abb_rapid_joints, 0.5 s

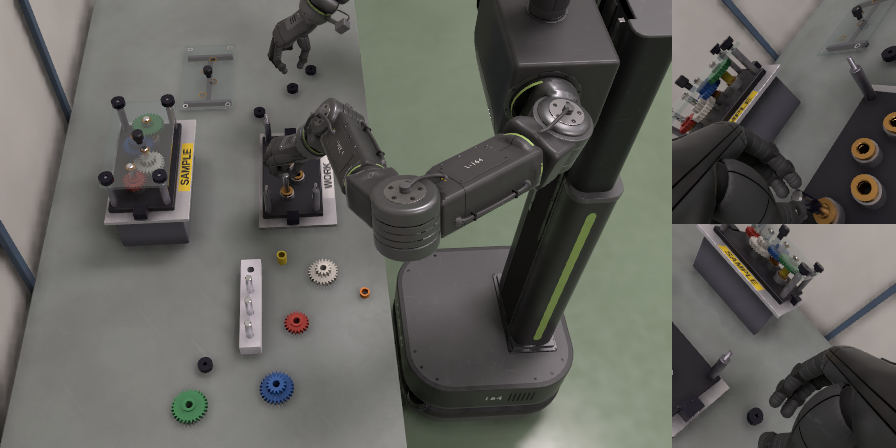R joints 121 54 -124 128 62 -57 74, 481 -165 152, 0 0 -100, 98 18 0, 20, tips 13 23 105, 20 55 105, 6 56 105, -8 34 55, -18 33 50. L joints 100 39 -112 121 48 -58 78, 497 69 96, 4 -1 -100, -94 34 -4, 10, tips 13 -28 104, 20 -50 105, 6 -51 106, -8 -34 48, -19 -34 43. Torso joints 712. Base. Camera 457 1000 1173, -3 -60 -80, -100 5 0
T_ROB_R: MoveAbsJ [120.9,53.5,-124.0,128.1,61.8,-56.7,74.3], vmax, fine, tool0;
T_ROB_R: g_MoveTo 20.0;
T_ROB_R: Set_thumb [12.7,22.9,104.6];
T_ROB_R: Set_index [20.1,55.4,105.1];
T_ROB_R: Set_middle [5.5,55.6,105.3];
T_ROB_R: Set_ring [-8.1,33.6,55.4];
T_ROB_R: Set_little [-18.3,32.6,49.8];
T_ROB_L: MoveAbsJ [100.2,39.5,-112.0,120.6,48.1,-57.9,77.7], vmax, fine, tool0;
T_ROB_L: g_MoveTo 9.7;
T_ROB_L: Set_thumb [13.1,-28.3,104.4];
T_ROB_L: Set_index [20.4,-49.9,105.2];
T_ROB_L: Set_middle [5.5,-51.4,105.6];
T_ROB_L: Set_ring [-8.2,-34.0,47.6];
T_ROB_L: Set_little [-18.5,-33.6,43.2];
Set_torso [711.7];
Set_base [0.0,0.0,0.0];

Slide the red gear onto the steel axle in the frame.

T_ROB_R: MoveAbsJ [121.1,53.6,-124.0,128.1,62.0,-56.8,74.2], vmax, fine, tool0;
T_ROB_R: g_MoveTo 20.1;
T_ROB_R: Set_thumb [12.7,22.8,104.7];
T_ROB_R: Set_index [20.1,55.4,105.8];
T_ROB_R: Set_middle [5.5,55.6,105.5];
T_ROB_R: Set_ring [-8.1,33.6,55.5];
T_ROB_R: Set_little [-18.1,32.6,49.9];
T_ROB_L: MoveAbsJ [107.9,57.5,-115.3,124.7,57.8,-52.0,60.6], vmax, fine, tool0;
T_ROB_L: g_MoveTo 54.9;
T_ROB_L: Set_thumb [13.1,-6.0,104.5];
T_ROB_L: Set_index [20.4,-72.6,105.2];
T_ROB_L: Set_middle [5.6,-73.0,105.6];
T_ROB_L: Set_ring [-8.2,-34.0,51.7];
T_ROB_L: Set_little [-17.5,-32.6,47.3];
Set_torso [710.7];
Set_base [0.0,-0.1,0.0];
